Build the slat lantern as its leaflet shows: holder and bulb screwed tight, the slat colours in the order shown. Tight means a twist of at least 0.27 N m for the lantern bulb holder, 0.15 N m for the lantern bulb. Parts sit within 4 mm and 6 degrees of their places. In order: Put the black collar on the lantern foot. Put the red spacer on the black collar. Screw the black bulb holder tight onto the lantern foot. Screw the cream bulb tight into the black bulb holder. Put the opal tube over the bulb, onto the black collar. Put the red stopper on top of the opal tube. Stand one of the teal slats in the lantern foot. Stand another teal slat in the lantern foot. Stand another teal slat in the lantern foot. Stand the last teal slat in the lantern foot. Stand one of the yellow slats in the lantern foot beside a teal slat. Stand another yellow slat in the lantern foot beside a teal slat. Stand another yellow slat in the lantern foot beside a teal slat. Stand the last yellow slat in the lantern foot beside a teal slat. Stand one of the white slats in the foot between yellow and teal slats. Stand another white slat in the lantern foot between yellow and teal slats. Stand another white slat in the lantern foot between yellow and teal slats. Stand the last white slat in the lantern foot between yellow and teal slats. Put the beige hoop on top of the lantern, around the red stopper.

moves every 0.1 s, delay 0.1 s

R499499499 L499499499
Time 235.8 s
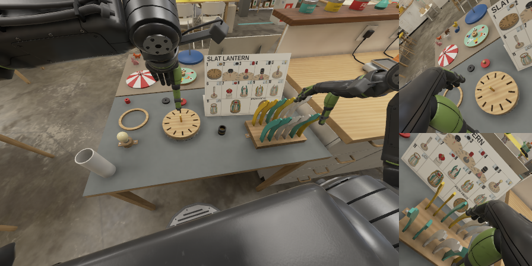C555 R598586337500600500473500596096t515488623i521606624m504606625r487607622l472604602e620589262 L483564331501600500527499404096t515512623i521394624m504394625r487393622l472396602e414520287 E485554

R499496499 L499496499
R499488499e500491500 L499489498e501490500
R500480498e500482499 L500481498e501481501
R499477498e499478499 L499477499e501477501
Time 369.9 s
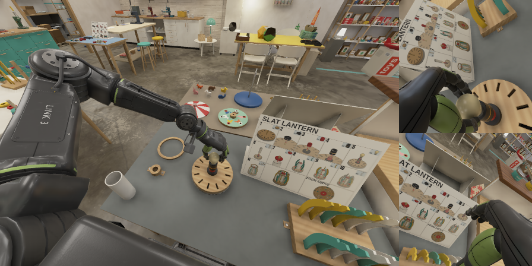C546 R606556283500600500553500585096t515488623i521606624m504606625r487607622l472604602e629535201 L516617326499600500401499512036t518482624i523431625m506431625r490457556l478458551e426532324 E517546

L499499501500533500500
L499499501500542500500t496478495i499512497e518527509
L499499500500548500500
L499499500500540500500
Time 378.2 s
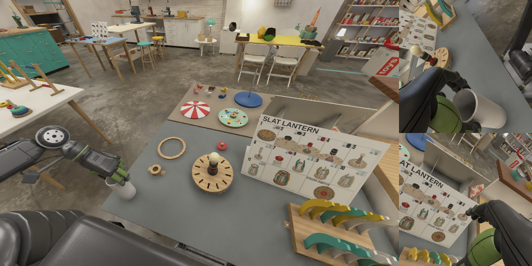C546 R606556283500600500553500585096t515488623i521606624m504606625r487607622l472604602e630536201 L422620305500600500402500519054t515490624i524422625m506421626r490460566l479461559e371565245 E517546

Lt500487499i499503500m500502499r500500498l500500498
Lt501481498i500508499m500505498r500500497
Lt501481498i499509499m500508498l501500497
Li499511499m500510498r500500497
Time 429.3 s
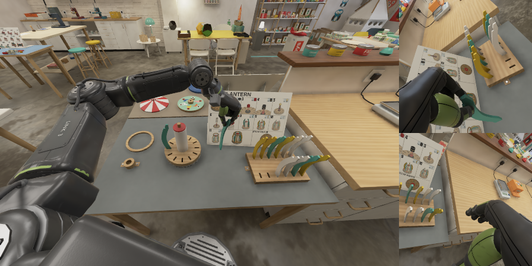C546 R606554283500600500553500585096t515488623i521606624m504606625r487607622l472604602e629534200 L525588348500600500402500481000t515461624i516445625m506454563r490458556l478459551e428551327 E517546

L454500536500502500500e480504493
L455501536500503500500e484503494
L455502536500504501500e488502495
L455505536500504501500
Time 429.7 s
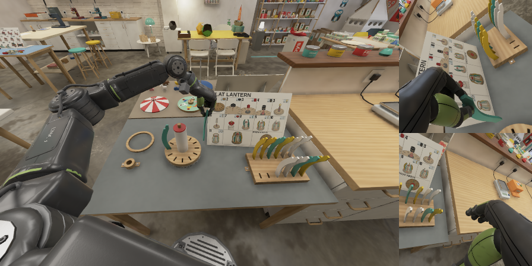C546 R606555283500600500553500585096t515488623i521606624m504606625r487607622l472604602e629535200 L504590366501600500401500485000t515461624i516445625m506454563r490458556l478459551e417554323 E517546

L456506537501504500500
L457508535501505500500
L460509532500505501500
L469507525500504501500
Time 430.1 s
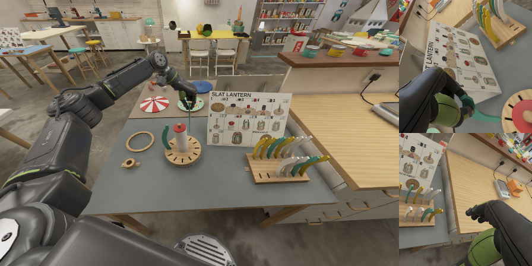C546 R606555283500600500553500585096t515488623i521606624m504606625r487607622l472604602e629535200 L485593382501600499400500492000t515461624i516445625m506454563r490458556l478459551e418557323 E517546

L480505516501503500500
L490502507
hold
hold
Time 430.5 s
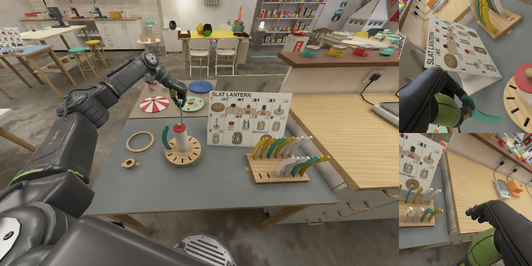C546 R606555283500600500553500585096t515488623i521606624m504606625r487607622l472604602e629535200 L478596388501600499400501495000t515461624i516445625m506454563r490458556l478459551e421557324 E517546

hold
hold
hold
hold
L501498499t503487496r500499500
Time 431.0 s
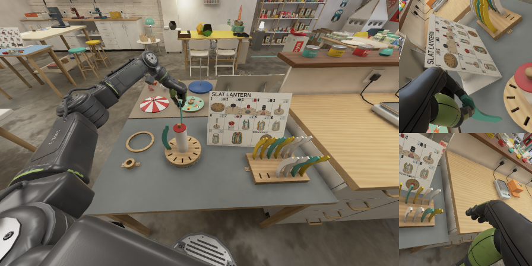C546 R606555283500600500553500585096t515488623i521606624m504606625r487607622l472604602e629535200 L478596388500600500400500495000t515461624i516445625m506454563r490458556l478459551e421557324 E517546

hold
hold
L499499499
hold
L499500497
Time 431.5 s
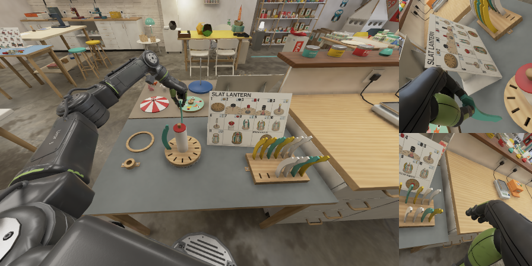C546 R606555283500600500553500585096t515488623i521606624m504606625r487607622l472604602e629535200 L478596388500600500400500495000t515461625i516445625m506454563r490457556l478459551e421557324 E517546

L499501492501499499500
L499503485501498498500
L500506478501497497500e473506486
L502507474501497497500e474504487
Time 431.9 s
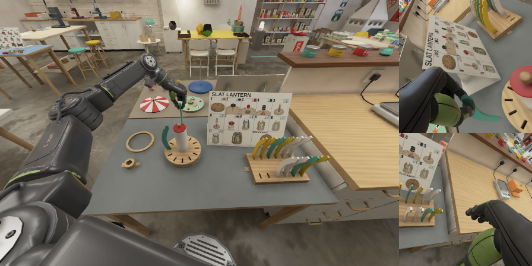C546 R606555283500600500553500585096t515488623i521606624m504606625r487607622l472604602e629535200 L478597384502600501400502493000t515461625i516445625m506454563r490457556l478459551e416559322 E517546

L505508475
L506507480500500499500
L505504488500500499500
L503502494
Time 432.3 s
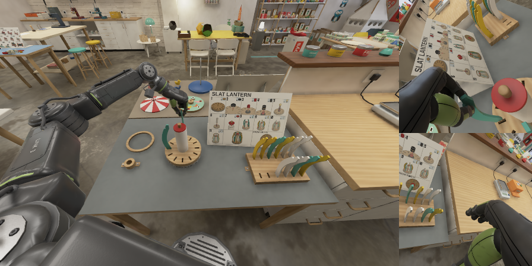C546 R606555283500600500553500585096t515488623i521606624m504606625r487607622l472604602e629535200 L480600375504600502401504491000t515461625i516445625m506454563r490457556l478459551e407560318 E517546

hold
hold
hold
hold
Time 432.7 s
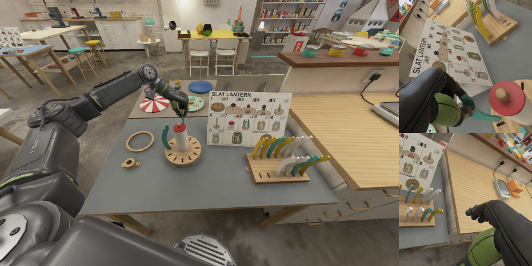C546 R606555283500600500553500585096t515488623i521606624m504606625r487607622l472604602e629535200 L481600374505600502401505491000t515461625i516445625m506454563r490457556l478459551e407561317 E517546

hold
L498500500
L497501500
L496501500
L496500500
L496500500
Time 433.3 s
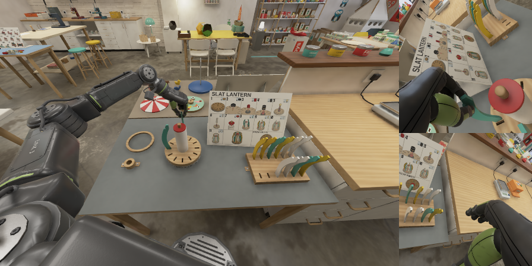C546 R606555283500600500553500585096t515488623i521606624m504606625r487607622l472604602e629535200 L480601375505600502401505491000t515461625i516445625m506454563r490457556l478459551e406561317 E517546

L496501500
L497502499
L499502499
L500501499
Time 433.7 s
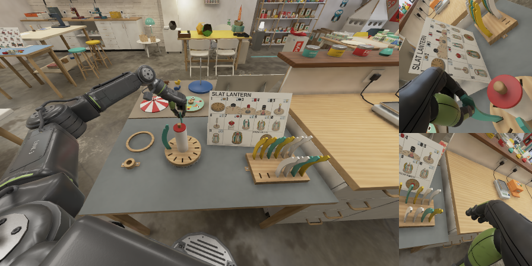C546 R606555283500600500553500585096t515488623i521606624m504606625r487607622l472604602e629535200 L478602375505600502401505491000t515461625i516445625m506454563r490457556l478459551e406561316 E517546

L500501499
L500502499
L500502499
L499503499
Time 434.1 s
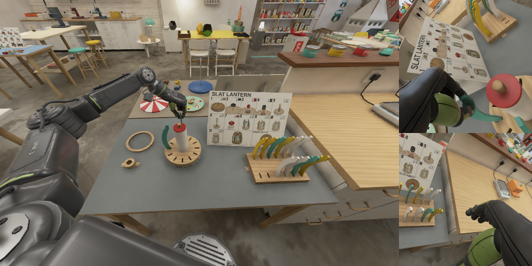C546 R606555283500600500553500585096t515488623i521606624m504606625r487607622l472604602e629535200 L479603375505600502401505491000t515461625i516445625m506454563r490457556l478459551e406562316 E517546

L499504499
L499504499
L500503499
L500503499
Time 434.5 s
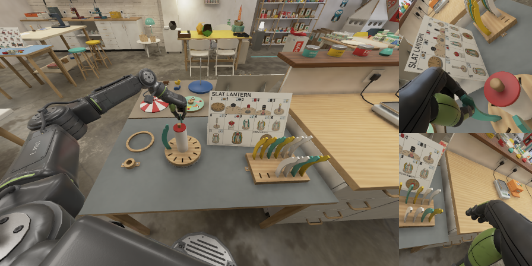C546 R606555283500600500553500585096t515488623i521606624m504606625r487607622l472604602e629535200 L478605375505600502401505491000t515461625i516445625m506454563r490457556l478459551e406563316 E517546

L500504499
L499504499
L499504499
L499504499
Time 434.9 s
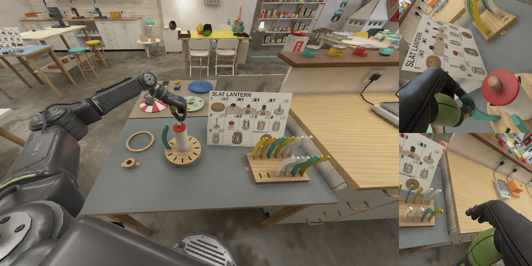C546 R606555283500600500553500585096t515488623i521606624m504606625r487607622l472604602e629535200 L479607375505600502401505491000t515461625i516445625m506454563r490457556l478459551e406563316 E517546

L500504499
L499499499
hold
hold
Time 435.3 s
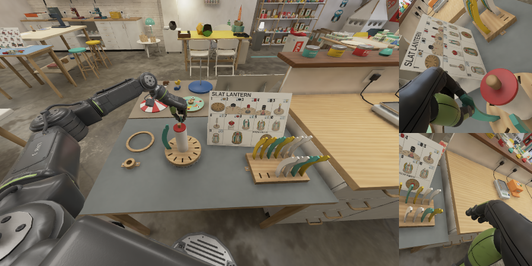C546 R606555283500600500553500585096t515488623i521606624m504606625r487607622l472604602e629535200 L479608375505600502401505491000t515460624i516445625m506454563r490457556l478459551e406564316 E517546

L500499499
hold
hold
Lt502491497i502510497
Lt501497499i501503499
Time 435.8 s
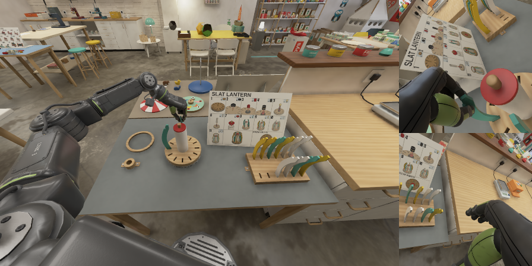C546 R606555283500600500553500585096t515488623i521606624m504606625r487607622l472604602e629535200 L479608375505600502401505491000t515461625i516445625m506454563r490457556l478459551e406564316 E517546

Lt500501500i500499500
L499498499t500503500i499497500
L499493499t500505500i499495500
L500486499t500507499i499493499m500502504r500502503l500501501
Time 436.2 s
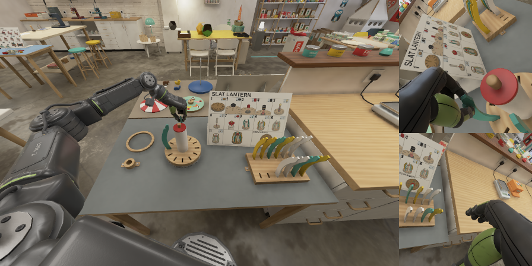C546 R606555283500600500553500585096t515488623i521606624m504606625r487607622l472604602e629535200 L478607375505600502401505491001t515464625i516442626m506454563r490457556l478459551e406563316 E517546

L501477499t500505500i499496500m500501504r500502506l501502505
L502470498500499500500m500500505r500501505l500501504
L509466496500496500500m500500503r500501503l500501503
L519467494499492500500m500502505r500500502l500500502
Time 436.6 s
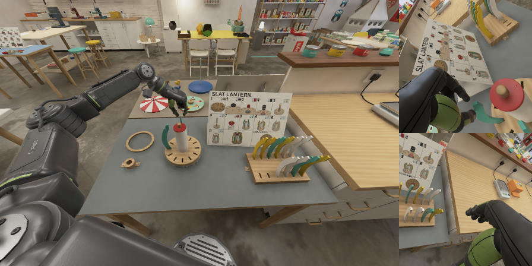C546 R606555283500600500553500585096t515488623i521606624m504606625r487607622l472604602e629535200 L479597375505600502401505489007t515469625i515437626m506456568r490459561l478460555e406561317 E517546

L533471490499488501500m500502505r500500502
L544475487499485501500r500500502l501500502e516483511
L552481486499485501500r500500502e522482512
L555486485499485501500m500499501r500500502l500500502
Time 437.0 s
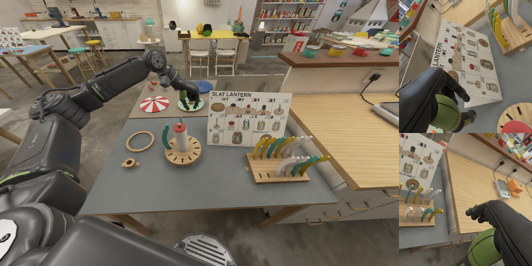C546 R606555283500600500553500585096t515488623i521606624m504606625r487607622l472604602e629535200 L495586371503600501404503471006t515469625i515438626m506458573r490459564l479461557e410555320 E517546

L555491484499485501500m500499501r500500502l500500502
L552492485499486501500m500499501
L541493488500488501500
L527494492500491500500
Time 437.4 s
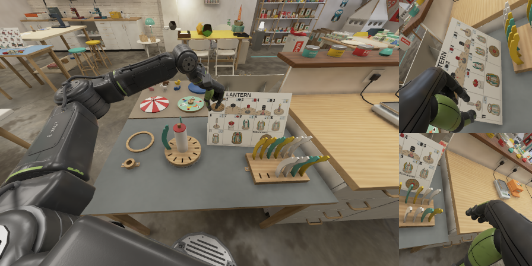C546 R606555283500600500553500585096t515488623i521606624m504606625r487607622l472604602e629535200 L518582364500600500413500452007t515469625i515438626m507457574r490459566l478461559e424549326 E517546

L512497496
L502498499
hold
L498499499500500500500
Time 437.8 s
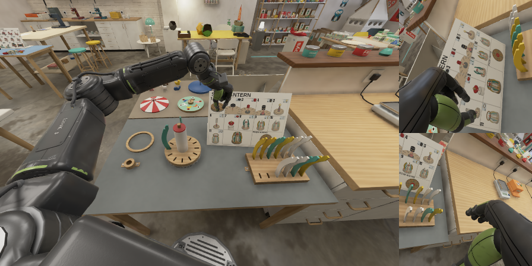C546 R606555283500600500553500585096t515488623i521606624m504606625r487607622l472604602e629535200 L523581363500600500416500446007t515469625i515438626m507457574r490459566l478461559e431547327 E517546

B500500499
B501501492
B503502480
B505503465
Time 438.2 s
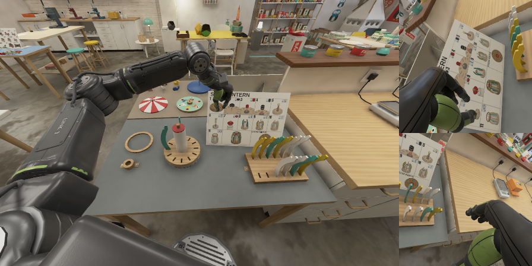C546 R606555283500600500553500585096t515488623i521606624m504606625r487607622l472604602e629535200 L523581363500600500416500446007t515469625i515438626m507457574r490459566l478461559e431547328 E517546

B507504452
B508505441
B509505433
B510506428
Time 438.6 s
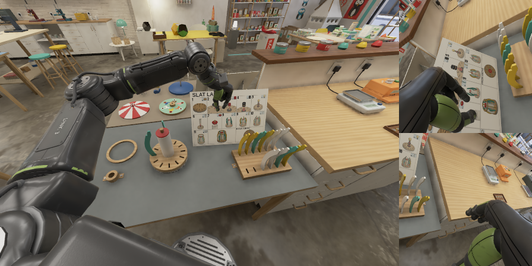C546 R606555283500600500553500585096t515488623i521606624m504606625r487607622l472604602e630535203 L523581363500600500416500446007t515469625i515438626m507457574r490459566l478461559e428547325 E517546

B510506427
B510506429
B509505434
B508505442
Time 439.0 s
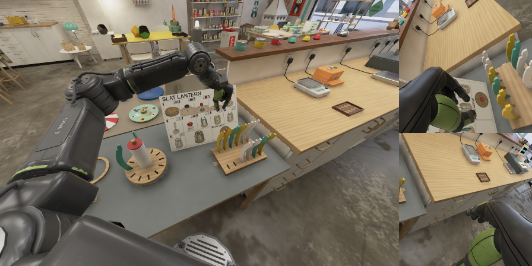C546 R606555283500600500553500585096t515488623i521606624m504606625r487607622l472604602e629535203 L523581363500600500416500446007t515469625i515438626m507457574r490459566l478461559e428547325 E517546

B506504453
B505503465
B503501480
hold
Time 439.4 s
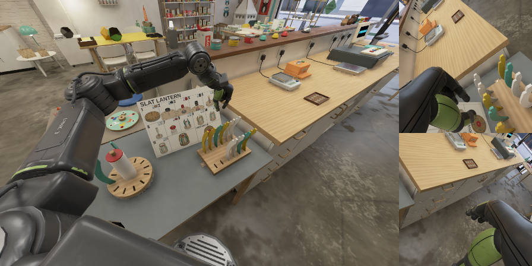C546 R606555283500600500553500585096t515488623i521606624m504606625r487607622l472604602e629535201 L523581363500600500416500446007t515469625i515438626m507457574r490459566l478461559e430547326 E517546

hold
hold
hold
hold
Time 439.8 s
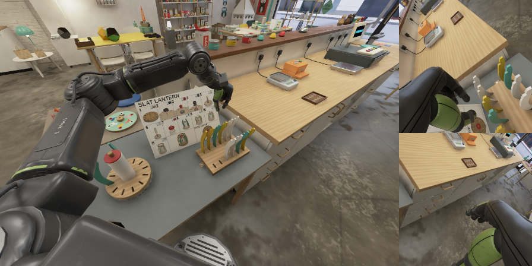C546 R606555283500600500553500585096t515488623i521606624m504606625r487607622l472604602e629535200 L523581363500600500416500446007t515469625i515438626m507457574r490459566l478461559e431547327 E517546

hold
hold
hold
L498504499
L498511499
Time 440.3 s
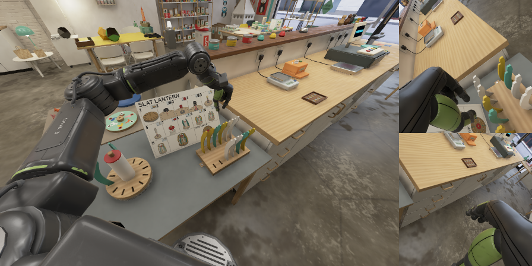C546 R606555283500600500553500585096t515488623i521606624m504606625r487607622l472604602e629535200 L523581363500600500416500446007t515469625i515438626m507457574r490459566l478461559e431547327 E517546

L498520500
L498527500
L498530500
L498529500
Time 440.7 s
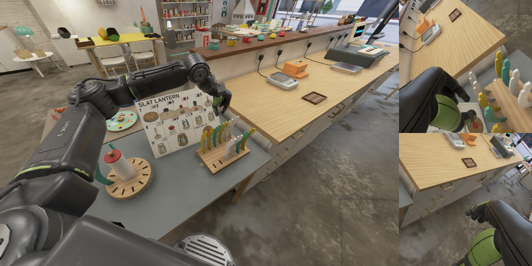C546 R606555283500600500553500585096t515488623i521606624m504606625r487607622l472604602e629535200 L523590363500600500416500446007t515469625i515438626m507457574r490459566l478461559e430551327 E517546

L498528500
L499527499
L499525499e501509500
L498523499
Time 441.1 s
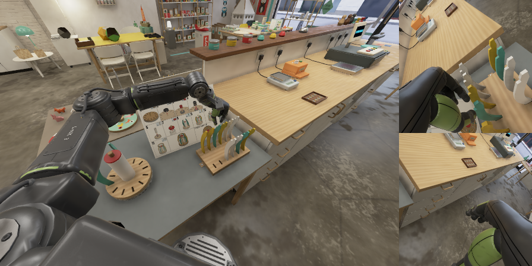C546 R606555283500600500553500585096t515488623i521606624m504606625r487607622l472604602e629535200 L523602363500600500416500446007t515469625i515438626m507457574r490459566l478461559e429558327 E517546

L498517500
L499511500t500494500i501506500
L499505500500499500500
Lt500494500i501507500
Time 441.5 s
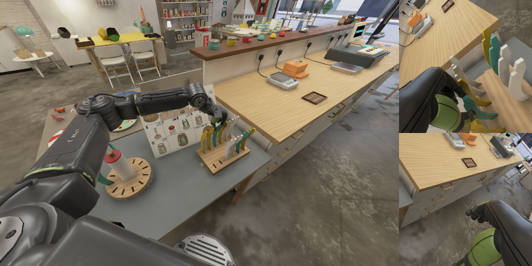C546 R606555283500600500553500585096t515488623i521606624m504606625r487607622l472604602e629535200 L523610363500600500416500446005t515468625i515439626m507457574r490459566l478461559e429561327 E517546

Lt500494500i501507500
Lt500495500i501506500
Lt500496498i500505498
Lt501492496i501509496m500500498r500500498l501500499
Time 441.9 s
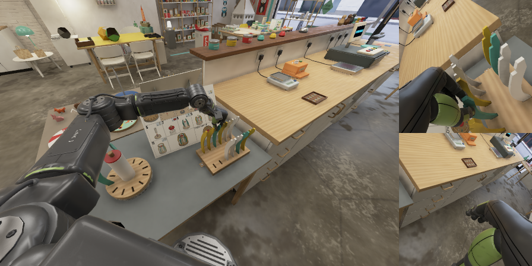C546 R606555283500600500553500585096t515488623i521606624m504606625r487607622l472604602e629535200 L523611363500600500416500446000t515462625i516445627m507457574r490459566l478461559e429561327 E517546

Lt502487495i502511495m500500497r500500497l501500497
Lt502484495i502509496m500500497
Lt501484495i501508496m500500497r500500497
Lt501485495i501507496m500500497r500500497l500500498
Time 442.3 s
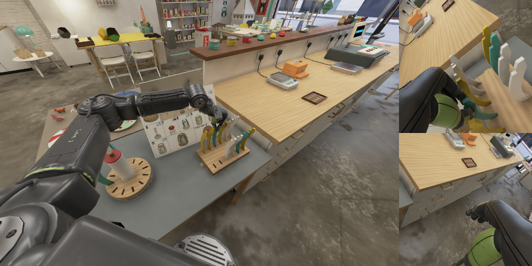C546 R606555283500600500553500585096t515488623i521606624m504606625r487607622l472604602e629535200 L523611363500600500416500446000t515464625i517449625m507456571r490459563l479461557e429561327 E517546

L498499498m500500497l500500498
Lt502485495i502509496m500500497r500500497l500500498
L498499499i502511495m500500497l500499498
Lt501488496m500500497r500499497l500499498
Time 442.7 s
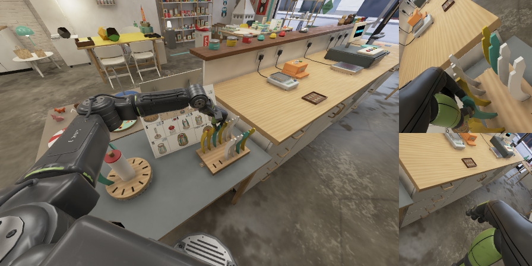C546 R606555283500600500553500585096t515488623i521606624m504606625r487607622l472604602e629535200 L523611363500600500416500446000t515462624i516446626m507456568r490459560l479460555e429561327 E517546

hold
Lm500499497r500499498l500499498
L499495499
L499490499
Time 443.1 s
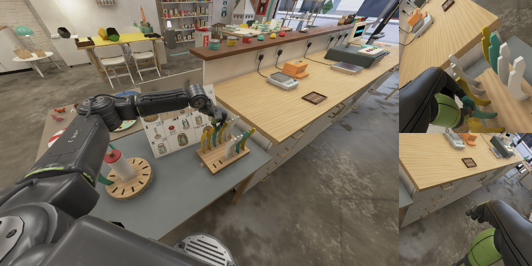C546 R606555283500600500553500585096t515488623i521606624m504606625r487607622l472604602e629535200 L523611363500600500416500446000t515461624i516445625m507456564r490458557l478459552e429561327 E517546

L498482500500501500500r499499499l500499499
L498475501500502500500
L494472507500508500500
L488476516500518500500
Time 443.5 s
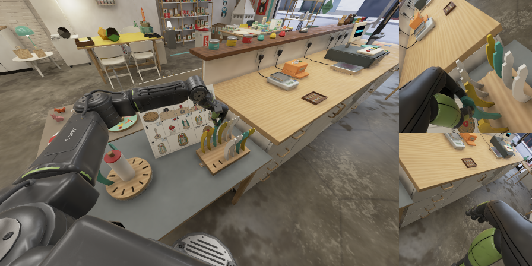C546 R606555283500600500553500585096t515488623i521606624m504606625r487607622l472604602e629535200 L522603364500600500414500448000t515461624i516445625m507455563r490458556l478458551e429558327 E517546

L480480520500527500500
L474485518500533500500
L469488512501536500500
L462489501501537500500
